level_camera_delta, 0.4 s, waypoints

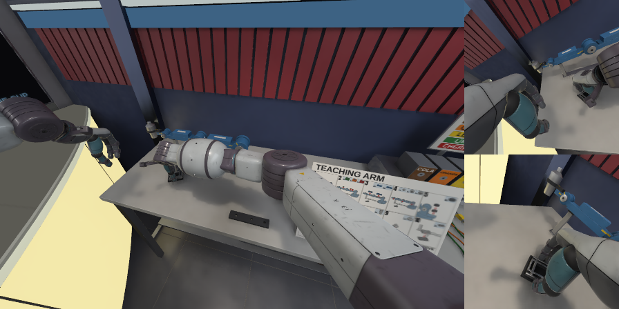R -311 605 584, -1 100 -1, -25 0 97, 48, tips 21 22 154, 30 91 155, 5 91 154. L -472 391 460, 1 100 0, 13 0 -99, 28, tips 21 -34 153, 30 -83 154, 5 -82 154. Base. Head 3 39. Camera 1483, 0 63 78, 100 0 0

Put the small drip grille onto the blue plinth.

R500500500500500500513t500494500i500507500m500508500 L500500500500500500499t500500500i500499500m500499500 B500500500
